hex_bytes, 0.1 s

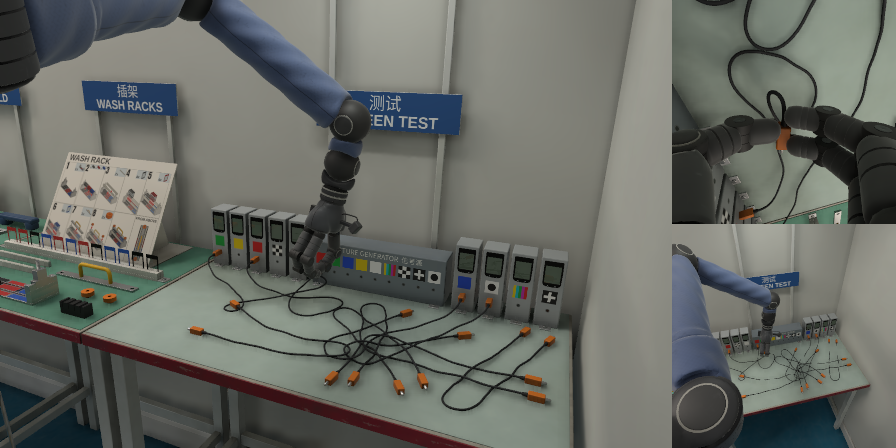R -46 465 1096, -24 97 -6, -57 -19 -80, 4, tips 0 -15 159, 15 10 159, -15 14 160. Base. Camera 543, 0 30 95, 100 -2 0

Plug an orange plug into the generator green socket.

7EC7C280D8257A89CAFFF800800800800800800800800800800800800
